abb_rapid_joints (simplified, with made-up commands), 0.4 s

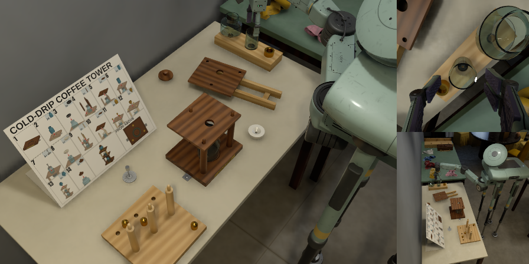R joints 69 97 -85 62 -85 97 -52, 736 -396 139, 0 1 -100, 71 -70 0, 77. Torso joints 611. Base. Camera 41 770 1156, 40 -48 -78, -76 -65 0
MoveAbsJ [69.3,97.0,-85.3,62.0,-85.4,97.3,-52.2], v10, fine, tool0;
g_MoveTo 76.6;
Set_torso [611.4];
Set_base [0.0,0.0,0.0];

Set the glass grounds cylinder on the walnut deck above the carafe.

MoveAbsJ [69.6,95.0,-86.4,63.1,-86.5,95.3,-51.7], v80, fine, tool0;
g_MoveTo 65.7;
Set_base [0.1,0.0,0.0];
